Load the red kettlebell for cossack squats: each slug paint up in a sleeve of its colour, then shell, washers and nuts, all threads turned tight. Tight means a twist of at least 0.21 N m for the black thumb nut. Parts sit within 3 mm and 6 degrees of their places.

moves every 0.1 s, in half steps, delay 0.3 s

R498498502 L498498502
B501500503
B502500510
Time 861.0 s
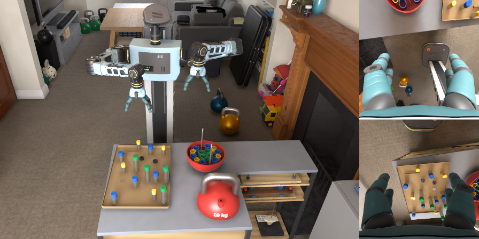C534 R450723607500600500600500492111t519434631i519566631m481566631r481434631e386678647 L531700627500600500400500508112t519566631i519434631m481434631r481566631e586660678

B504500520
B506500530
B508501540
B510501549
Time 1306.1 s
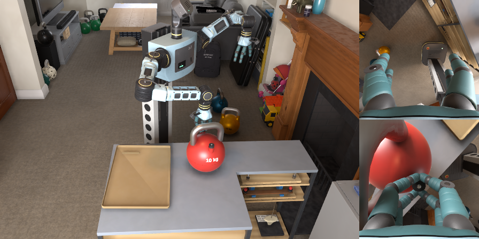C534 R538740583500600500440500580000t519496628i519506630m481503630r481493630e463675573 L605683697500600500440500420112t519566631i519434631m481434631r481566631e593643771

R498498500500556500500
R498498502500578500500
R498498502500590500500t499516490m500470476
R498498502500594498500
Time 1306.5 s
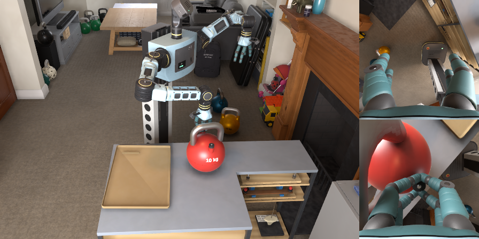C534 R538740583500600500449500586000t519500626i519506630m481501628r481495630e463675573 L605683697500600500440500420112t519566631i519434631m481434631r481566631e593643771

R498498500500594500500
R499498496500594500500
R497500494500590500500e502496500
R497500496500566500500
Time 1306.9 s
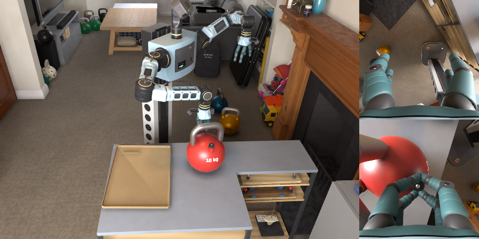C534 R538740584500600500497500600000t519500626i519507631m481503629r481495630e463676573 L605683698500600500440500420112t519566631i519434631m481434631r481566631e593643772

R496500501500538500500t499513493i500468477m500472481r500530479
Rt499514492i500467475m500472479r500530478
Rt499516490i500464472m500469476r500533474
hold
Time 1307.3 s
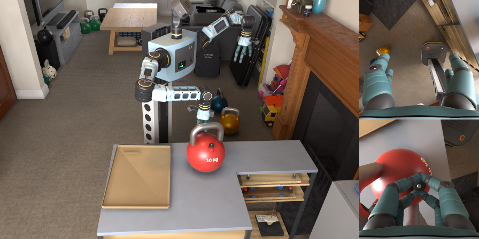C534 R538740583500600500536500593000t519499626i519507631m481502629r481496630e463676573 L605683697500600500440500420112t519566631i519434631m481434631r481566631e593643771

Rm500469475
R498500502500516500500
R498500502500544500500
R498498502500570500500
R498498500498588500500t499517490
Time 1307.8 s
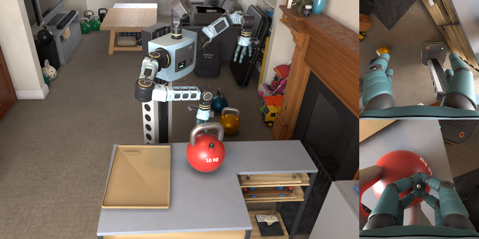C534 R538740583500600500538500593000t519499626i519507631m481502629r481496630e463676573 L605683697500600500440500420112t519566631i519434631m481434631r481566631e593643771

R496500499498578500500
R493500497500552500500
hold
hold
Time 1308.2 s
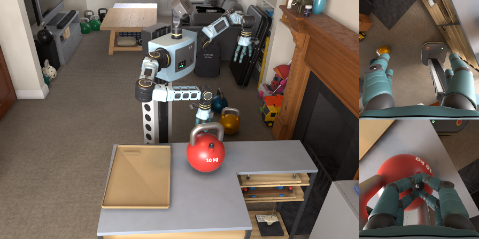C534 R539740584500600500568500573000t519500626i519507631m481503629r481496630e463676573 L606683698500600500440500420112t519566631i519434631m481434631r481566631e593643772

hold
hold
R496496501t499515491m500467475
R496494501498498500500t499509495i500472481m500475484r500525483
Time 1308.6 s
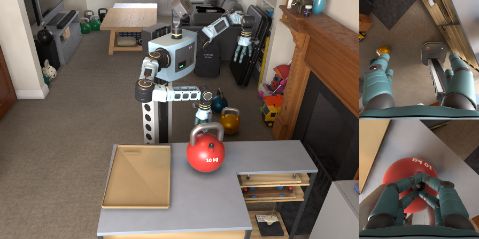C534 R538740583500600500579500561000t519500626i519507631m481504629r481496630e463676573 L605683697500600500440500420112t519566631i519434631m481434631r481566631e593643772

R496494501498484500500t499495502i500492494m500494496r500506495
R496494501500464500500t499486505i500507499m500509501r500492500
R496494501500432500500t499485505i500508500m500510501r500491501
R496496501500404500500t499484505r500492501
R495498497500382500500t499484505m500506501r500494501
